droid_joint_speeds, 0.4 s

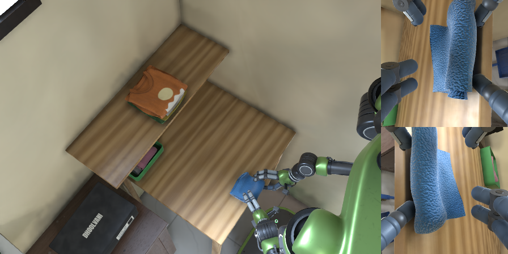R joints -18 -39 109 24 -50 -19, 303 -71 855, 73 53 -43, 50 0 86, 59, tips 0 -39 145, 12 38 147, -12 37 146. L joints -44 -36 108 10 -45 14, 298 15 856, 74 -53 -42, -50 0 -87, 59, tips 0 39 145, 12 -37 147, -12 -38 147. Torso joints 738. Base. Camera 191 496 2493, 28 -34 -90, -81 -58 -4

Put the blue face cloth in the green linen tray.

[0.12, 0.10, 0.03, 0.01, -0.39, 0.03, 0.53, 0.000, 0.000, 0.000, 0.000, 0.000, 0.000, 0.000, 0.000, 0.000, 0.25, 0.07, 0.04, 0.26, -0.36, -0.28, 0.53, 0.000, 0.000, 0.000, 0.000, 0.000, 0.000, 0.000, 0.000, 0.000, 0.000, 0.000, 0.000, 0.000]
